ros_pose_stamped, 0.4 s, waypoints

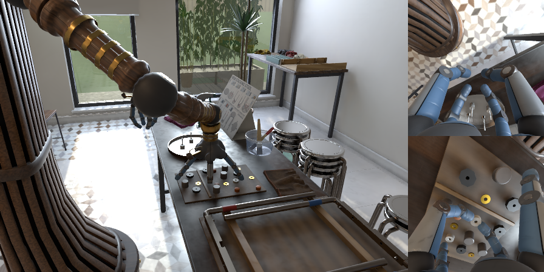R 611 -168 24, 0 0 -100, 26 97 0, 19, tips 0 -20 162, 132 0 169, 0 19 162, -130 0 170. L 397 289 109, 0 0 -100, -26 97 0, 40, tips 0 30 179, 30 0 179, 0 -30 179, -30 0 179. Base. Camera 307 -1192 685, 24 88 -40, 97 -26 1
right_pose: {position: {x: 0.6107, y: -0.1684, z: 0.0241}, orientation: {x: 0.131, y: 0.991, z: 0.001, w: 0.001}}
right_gripper: {position: 0.0193}
right_thumb: {thumb_x: 0.0000, thumb_y: -0.0195, thumb_z: 0.1619}
right_index: {index_x: 0.1315, index_y: -0.0005, index_z: 0.1694}
right_middle: {middle_x: 0.0001, middle_y: 0.0194, middle_z: 0.1618}
right_ring: {ring_x: -0.1300, ring_y: 0.0001, ring_z: 0.1697}
left_pose: {position: {x: 0.3969, y: 0.2891, z: 0.1089}, orientation: {x: 0.129, y: -0.992, z: 0.000, w: 0.001}}
left_gripper: {position: 0.0405}
left_thumb: {thumb_x: 0.0000, thumb_y: 0.0304, thumb_z: 0.1790}
left_index: {index_x: 0.0297, index_y: 0.0000, index_z: 0.1790}
left_middle: {middle_x: 0.0000, middle_y: -0.0297, middle_z: 0.1790}
left_ring: {ring_x: -0.0300, ring_y: 0.0000, ring_z: 0.1790}
base: {forward: 0.0000, left: 0.0000, turn_left: 0.000}

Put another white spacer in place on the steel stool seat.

right_pose: {position: {x: 0.6127, y: -0.1471, z: 0.0873}, orientation: {x: 0.159, y: 0.987, z: 0.001, w: 0.002}}
right_gripper: {position: 0.0045}
right_thumb: {thumb_x: 0.0000, thumb_y: -0.0180, thumb_z: 0.1609}
right_index: {index_x: 0.1312, index_y: -0.0004, index_z: 0.1698}
right_middle: {middle_x: 0.0000, middle_y: 0.0169, middle_z: 0.1601}
right_ring: {ring_x: -0.1218, ring_y: 0.0001, ring_z: 0.1743}
left_pose: {position: {x: 0.3967, y: 0.2890, z: 0.1090}, orientation: {x: 0.129, y: -0.992, z: 0.000, w: 0.001}}
left_thumb: {thumb_x: 0.0000, thumb_y: 0.0301, thumb_z: 0.1792}
left_index: {index_x: 0.0301, index_y: 0.0000, index_z: 0.1791}
left_middle: {middle_x: 0.0000, middle_y: -0.0301, middle_z: 0.1791}
left_ring: {ring_x: -0.0303, ring_y: 0.0000, ring_z: 0.1791}
base: {forward: 0.0000, left: 0.0001, turn_left: 0.000}
